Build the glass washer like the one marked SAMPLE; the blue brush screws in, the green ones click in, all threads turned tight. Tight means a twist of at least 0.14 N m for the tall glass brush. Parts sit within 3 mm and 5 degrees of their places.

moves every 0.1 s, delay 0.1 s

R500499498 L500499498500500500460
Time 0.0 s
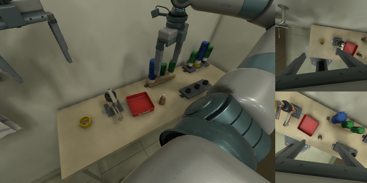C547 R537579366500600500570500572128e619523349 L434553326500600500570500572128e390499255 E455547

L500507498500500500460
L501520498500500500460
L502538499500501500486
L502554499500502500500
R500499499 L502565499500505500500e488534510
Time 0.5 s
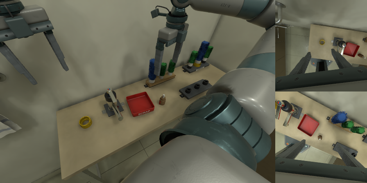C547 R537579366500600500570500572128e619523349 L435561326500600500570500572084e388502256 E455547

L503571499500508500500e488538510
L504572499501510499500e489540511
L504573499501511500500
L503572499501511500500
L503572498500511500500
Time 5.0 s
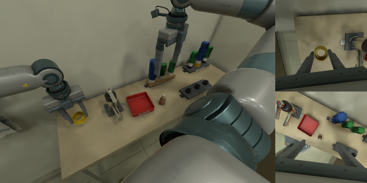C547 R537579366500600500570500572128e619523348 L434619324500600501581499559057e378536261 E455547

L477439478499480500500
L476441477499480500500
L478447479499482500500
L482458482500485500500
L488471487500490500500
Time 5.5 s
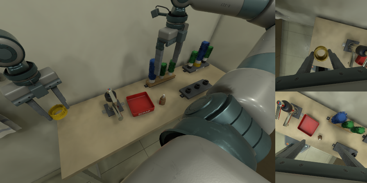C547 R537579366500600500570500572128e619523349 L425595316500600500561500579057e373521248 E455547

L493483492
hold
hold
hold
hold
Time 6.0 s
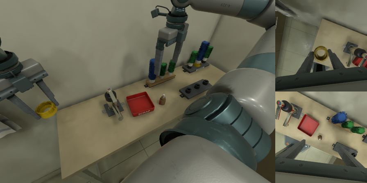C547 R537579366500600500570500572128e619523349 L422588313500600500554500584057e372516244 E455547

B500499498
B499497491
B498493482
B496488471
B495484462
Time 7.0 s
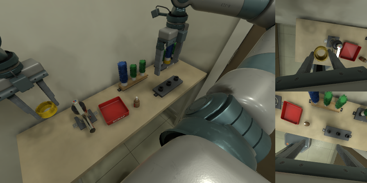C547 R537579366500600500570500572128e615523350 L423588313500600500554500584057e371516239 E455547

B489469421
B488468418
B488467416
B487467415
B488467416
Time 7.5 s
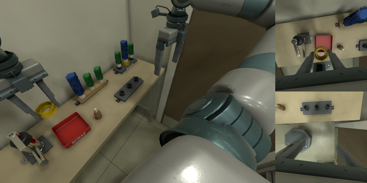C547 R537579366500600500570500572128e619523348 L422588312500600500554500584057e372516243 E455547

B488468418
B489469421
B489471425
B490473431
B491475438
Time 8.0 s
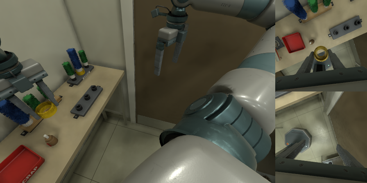C547 R537579366500600500570500572128e619523348 L422588312500600500554500584057e372516243 E455547

B493478445
B494482453
B495485462
B497489472
B498493482
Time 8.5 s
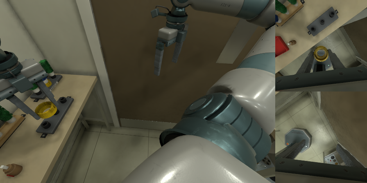C547 R536579366500600500570500572128e618523348 L422588312500600500554500584057e371516243 E455547

hold
hold
hold
hold
hold
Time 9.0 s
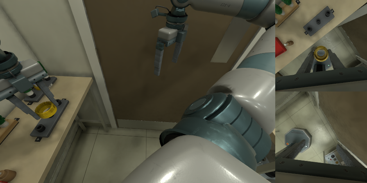C547 R537579366500600500570500572128e619523349 L422588313500600500554500584057e372516244 E455547

hold
hold
hold
hold
E506500
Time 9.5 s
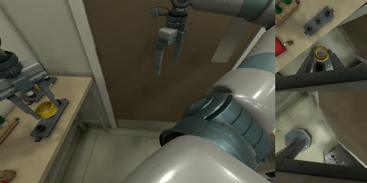C547 R537579366500600500570500572128e619523349 L422588313500600500554500584057e372516244 E455547

E526500
E557500
E592500
E622500
E641500
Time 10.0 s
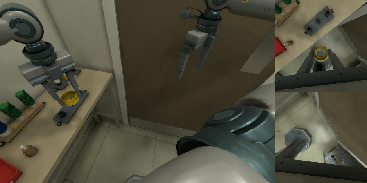C547 R568579354500600500585500553128e644523318 L444588330500600500573500568057e379516275 E469547

E646500
E637500
E614500
E581500
hold
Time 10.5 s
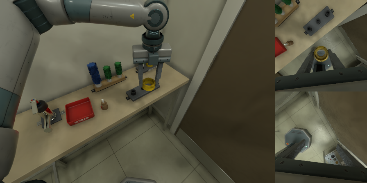C547 R632579285500600500599500486128e666523208 L521588346500600500600500505057e436516346 E509547

L499499499
hold
hold
hold
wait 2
L499506508
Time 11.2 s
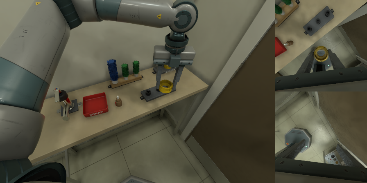C547 R637579271500600500597500475128e662523190 L534588344500600500600500494057e449516353 E515547

L500514517500498500500
L501524531500493500500
L502532541500487500500
L502538547500483500500
L503540549501480500500
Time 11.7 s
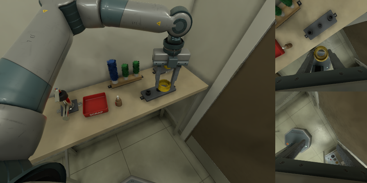C547 R637579271500600500597500475128e662523191 L535596354500600499600500503057e449521355 E515547

L503541549501479500500
L503542549501479500500e513527505
L503542548501480499500e512526504
L503540546501481499500
L502535539501483499500
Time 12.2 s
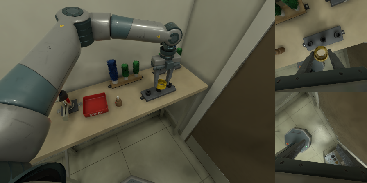C547 R637579270500600500597500475128e662523190 L536613373500600499595501530057e453533357 E515547

L501526530501487500500
L500516518501492500500
hold
hold
hold
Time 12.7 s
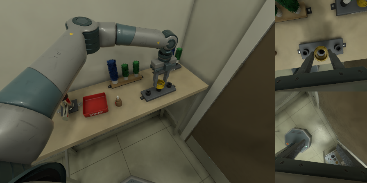C547 R637579270500600500597500475128e662523190 L537622383500600500590500544057e456539358 E515547

hold
L500504500
L500509500
L500515500
L500517500
L499517500
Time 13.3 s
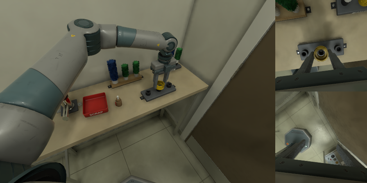C547 R637579270500600500597500475128e662523190 L537626383500600500590500544057e457542358 E515547

L499517499
L499514499
L499511499
hold
hold
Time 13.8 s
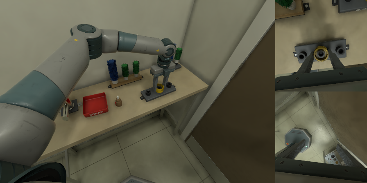C547 R637579270500600500597500475128e662523190 L537631383500600500590500544057e458545358 E515547

L499500499
hold
hold
hold
L499500499500500500513
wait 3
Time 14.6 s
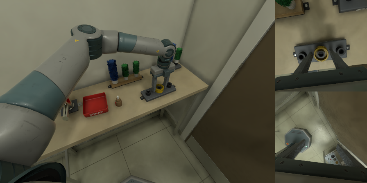C547 R637579270500600500597500475128e662523190 L537632383500600500590500544070e458546358 E515547

L499496500
L498485500
L497471500
L491454501
L483442502
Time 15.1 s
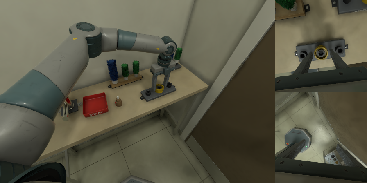C547 R637579270500600500597500475128e662523190 L537627383500600500590500544070e457544358 E515547

L470438505
L458440506
L447448508500499500500e454470495
L441454509500499500497e450474493
L437459510e448477491
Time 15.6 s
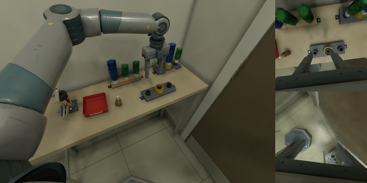C547 R637579270500600500597500475128e662523190 L521603386500600501590499544067e440529356 E515547

L434462510
L433464512
L432467514
L432472517
L431477519
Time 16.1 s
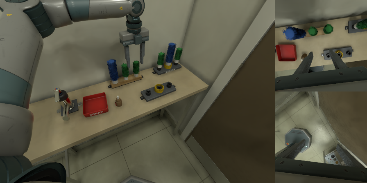C547 R637579270500600500597500475128e662524190 L495589392501600501589499545067e419523351 E515547

L430484520e458499486
L431490519e461501486
L439495515e466503487
L451499511e474505490
L469500506e485503494
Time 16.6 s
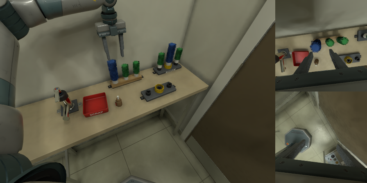C547 R637579271500600500597500475128e663524190 L470584399501600500589499545067e403524345 E515547

hold
hold
hold
hold
hold
hold
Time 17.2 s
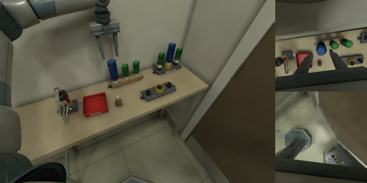C547 R637579271500600500597500475128e662524190 L466585400500600500589500545067e401524344 E515547

L500510499
L500523499499500500500
L500541499
L499551500
L499550499
L499542499
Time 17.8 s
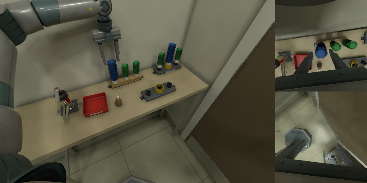C547 R637579271500600500597500475128e662524190 L466597400500600499589501545067e400531346 E515547

L499526499
L499513499501500500480
hold
hold
hold
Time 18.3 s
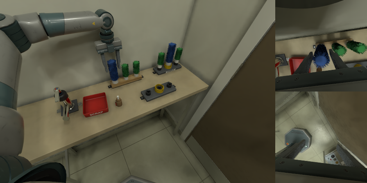C547 R637579270500600500597500475128e662524190 L466606400500600500589500545067e400534346 E515547

hold
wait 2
L499499499500500500495
L499497499
L499487499
L499473499500497499500e503486499
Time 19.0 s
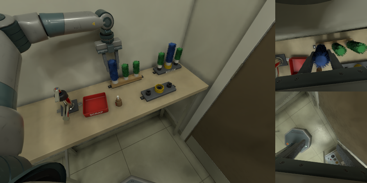C547 R637579270500600500597500475128e662524190 L466606400500600500589500545051e400534346 E515547

L501458497500485499500e503478497
L504447494500470500500e507471497
L510445489500454500500e509469497
L517447485500443500500e513466497
L524453480500437500500e516463496
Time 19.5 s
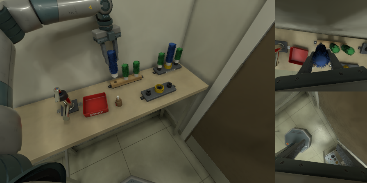C547 R637579270500600500597500475128e663524190 L469587397500600500563500578051e401523345 E515547

L530457478500434500500e520463496
L535462476500433500500e524464497
L540467477500433500500e528467498
L544474478500433500500e534469500
L548480481500432499500e538472501
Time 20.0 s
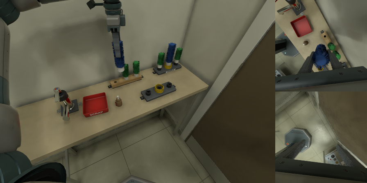C547 R637579271500600500597500475128e662524190 L481573390500600500485500599051e408511343 E515547

L552488484500431499500e543475502
L554495486500430499500e548477502
L556503489500430500500e552481503
L556510492500430500500e555484502
L555517495501430500500
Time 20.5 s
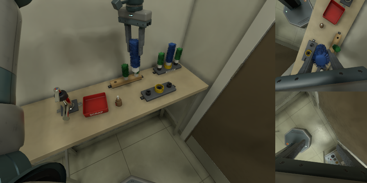C547 R637579271500600500597500475128e662524190 L503570384500600500411500545051e425501344 E515547

L553523497501429500500
L550527499501429500500
L547531499501429499500
L544535499501430499500
L542538498501431499500e554504498
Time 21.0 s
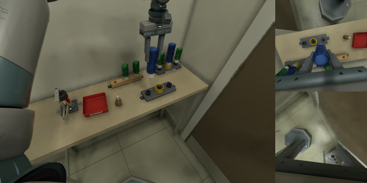C547 R637579270500600500597500475128e662523190 L524581384499600500413499450051e447497345 E515547

L536535498500438500500
L528529499500449500500
L518519500501465500500
L508510500
L502503499501492499500
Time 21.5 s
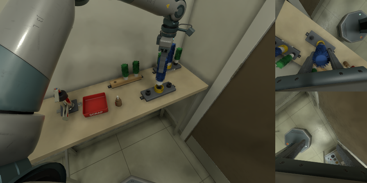C547 R637579270500600500597500475128e662523190 L536593383499600500469500405051e465499344 E515547

hold
hold
L499499499
L499500499
L499504499
L499509498
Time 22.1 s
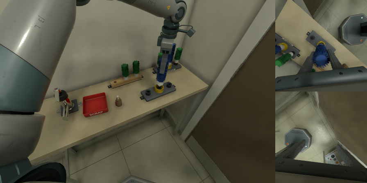C547 R637579270500600500597500475128e662523190 L537594383500600500473500404051e466499344 E515547

L499514498
L499516498
L499515499
L499512499500505500500e501514507
L499507499500524500500e493522512
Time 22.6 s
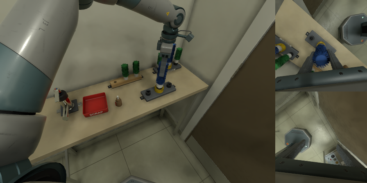C547 R637579270500600500597500475128e662523190 L537599383499600500473500404051e467502345 E515547

L499503499500546500500
L500502499500563500500
L500502499499570500500
L500501498499572500500
L500501498499573500500
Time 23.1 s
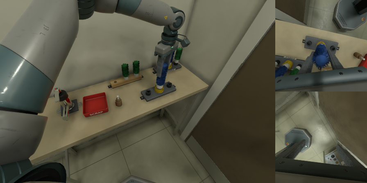C547 R637578271500600500597500475128e662523190 L537601383499600501419500442051e462510350 E515547

L500501498499573500500
L500501498499573500500e494518507
L500501498499573500500
L500501498500574500500
L500501498500574500500
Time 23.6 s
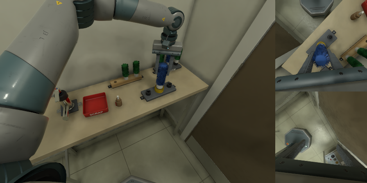C547 R637579271500600500597500475128e662524190 L537601383500600501407500537051e459517353 E515547

L500501498500574500500
L500501498500573500500
L500501498500573500500e501514504
L500501498500573500500
L500501498500573500500
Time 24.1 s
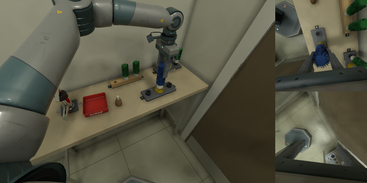C547 R637578270500600500597500475128e662524190 L537601383501600500483500598051e457523355 E515547

L500501498500574500500
L500501498500574500500
L500501498500574500500
L500501498500573500500e503510502
L500501498500573500500
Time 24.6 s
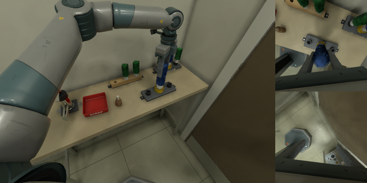C547 R637578270500600500597500475128e662523190 L537601383500600499574500567051e456528356 E515547

L500501498501573500500
L500501498501573500500
L500501499501574500500
L500501499500574500500
L500500499500569500500
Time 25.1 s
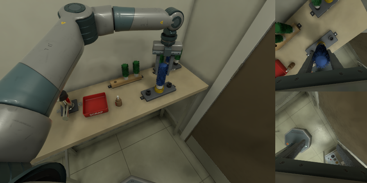C547 R637578270500600500597500475128e662524190 L537601383500600499596500473051e457531357 E515547

L500500499500549499500
hold
hold
hold
hold
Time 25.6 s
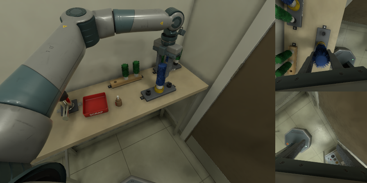C547 R637578270500600500597500475128e662524190 L537601383499600499570500429051e457533357 E515547

L499499499500500500500
hold
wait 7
L499499499500500500510
L499499499500500500509
hold
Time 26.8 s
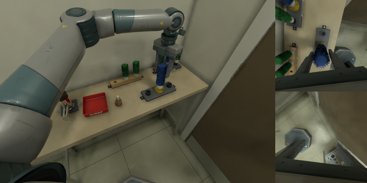C547 R637579270500600500597500475128e662523190 L537601383499600499569500428060e456533357 E515547

hold
L498499499500493500500
L499500499500473499500
L499500499501452499500
L500500499501436500500
L499500499500429500500
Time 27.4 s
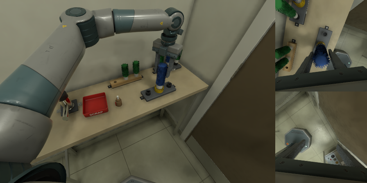C547 R637579270500600500597500475128e662523190 L537602383500600499584500446060e456533357 E515547

L499499499500427500500e503492498
L499499499500426500500
L499499499500426500500
L499499499500426499500
L499499499500426499500
